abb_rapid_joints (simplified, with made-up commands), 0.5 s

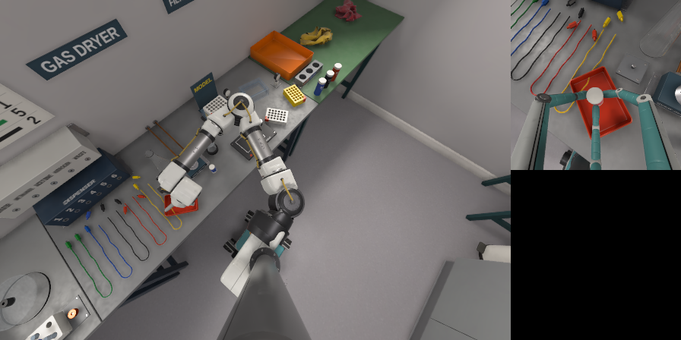R joints 108 32 -92 125 -104 74 14, 455 47 74, 42 26 -87, -6 -95 -31, 27, tips 0 -21 198, 18 10 198, -15 9 197. Torso joints 315. Camera 65 -51 892, 21 -29 -93, -81 -59 0
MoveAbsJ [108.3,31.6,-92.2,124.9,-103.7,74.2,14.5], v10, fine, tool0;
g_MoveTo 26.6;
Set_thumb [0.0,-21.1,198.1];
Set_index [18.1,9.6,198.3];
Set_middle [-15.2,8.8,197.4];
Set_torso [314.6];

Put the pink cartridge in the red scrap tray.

MoveAbsJ [106.3,31.1,-95.2,125.7,-108.1,72.4,16.6], v60, fine, tool0;
g_MoveTo 11.5;
Set_thumb [0.0,-13.0,196.0];
Set_index [7.8,-0.9,194.3];
Set_middle [-11.2,6.8,196.4];
